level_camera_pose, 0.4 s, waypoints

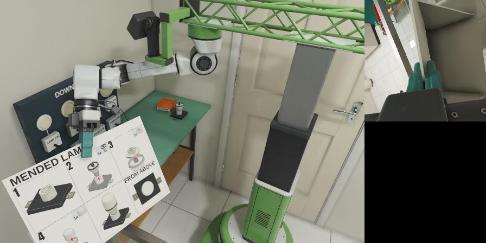R -272 503 581, 3 79 -62, -63 50 60, 7. Base. Camera 961, 1 55 83, 100 -2 0
R432626395503579438437550560007 B500500500

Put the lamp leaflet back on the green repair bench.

R430625435509578438433550555000
